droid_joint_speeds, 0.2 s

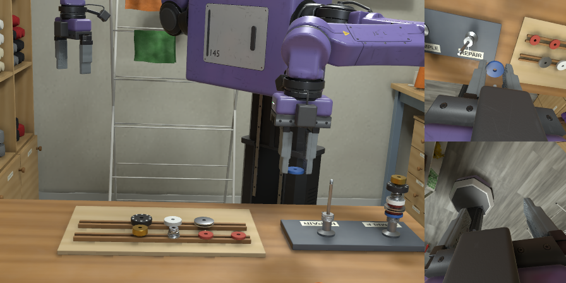R joints 169 -16 -25 131 41 -57 -25, 362 -340 219, 0 0 -100, 0 -100 0, 94. L joints 99 90 80 121 -57 -107 111, 404 391 137, 1 0 -100, 73 -68 1, 31. Torso joints 760. Base. Camera 1221 926 420, -72 -65 -25, -68 73 5

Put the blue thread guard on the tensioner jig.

[0.00, -0.01, 0.01, 0.00, 0.00, 0.00, 0.01, 0.00, 0.03, 0.55, 0.05, 0.08, 0.04, -0.16, -0.38, 0.99, 0.000, 0.000, 0.000, 0.00]
